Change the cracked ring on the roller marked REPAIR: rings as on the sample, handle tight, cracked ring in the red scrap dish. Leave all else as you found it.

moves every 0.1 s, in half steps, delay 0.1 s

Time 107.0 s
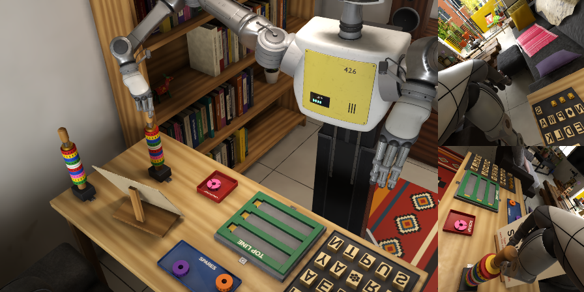C539 R424721572502600501535500406013t515530634i517569635m507548567r489546560e474640644 L579664427500600500556500583104t509510633i525388635m506387635r489387631e672650427

R503500503499606504500
R503500503499584504500
R503498503497558503500
R504498501497528503500 L503502500
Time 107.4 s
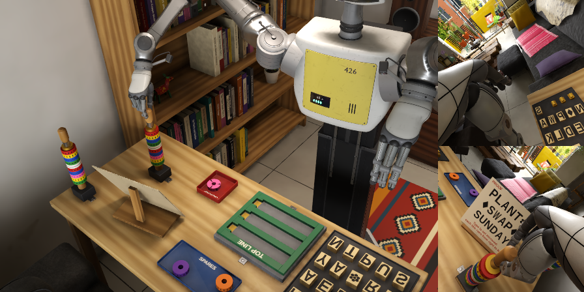C539 R424721572502600500466501406013t515529634i517569635m507548567r489546560e487634652 L580664427500600500556500583104t509510633i525388635m506387635r489387631e672650427

R504500501500508503500
hold
hold
Rt503512497i501487496
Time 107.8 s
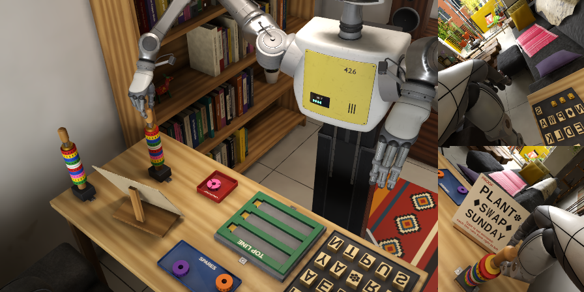C539 R424721572501600500458500409013t515529634i517569635m507548567r489546560e489631652 L579664427500600500556500583104t509510633i525388635m506387635r489387631e672650427

R505500504499490502500t501504499i500496499
R505500504500454500500t500499500i500501500
R503500503500416500500
R502502501500396500500t500498500i501499500
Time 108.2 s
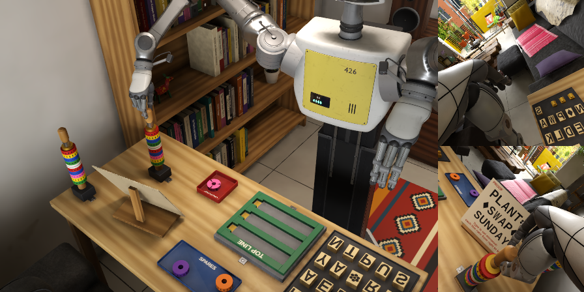C539 R424721573501600500481500402015t515529634i517572636m507548567r489546560e487634653 L580664427500600500556500583104t509510633i525388635m506387635r489387631e672650427

R502500501500390500500i501499500
R504500501502390501500t500497500i501502500
R507500501503388500500t499496500i500505499m500499504r500499503
R507500501503388500500i499505499m500499506r500499506
